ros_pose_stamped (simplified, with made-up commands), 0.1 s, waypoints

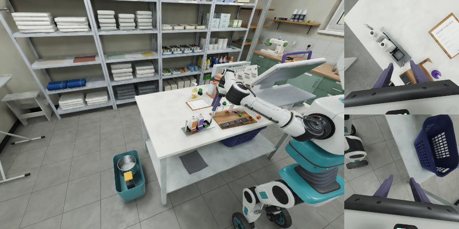R 258 -360 728, 36 7 -93, 86 -41 30, 60. L 523 388 1015, -2 21 -98, 92 -39 -10, 60. Base. Camera -244 915 1610, 76 -21 -61, -25 -97 3
right_pose: {position: {x: 0.2577, y: -0.3603, z: 0.7277}, orientation: {x: 0.820, y: 0.541, z: 0.175, w: 0.071}}
right_gripper: {position: 0.0598}
left_pose: {position: {x: 0.5230, y: 0.3878, z: 1.0154}, orientation: {x: -0.832, y: -0.544, z: -0.049, w: 0.093}}
left_gripper: {position: 0.0600}
base: {forward: 0.0000, left: 0.0000, turn_left: 0.000}

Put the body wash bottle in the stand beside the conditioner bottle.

right_pose: {position: {x: 0.2579, y: -0.3597, z: 0.7281}, orientation: {x: 0.820, y: 0.541, z: 0.175, w: 0.070}}
left_pose: {position: {x: 0.5426, y: 0.3121, z: 1.0146}, orientation: {x: -0.953, y: -0.301, z: -0.018, w: 0.038}}
base: {forward: 0.0001, left: 0.0000, turn_left: 0.000}
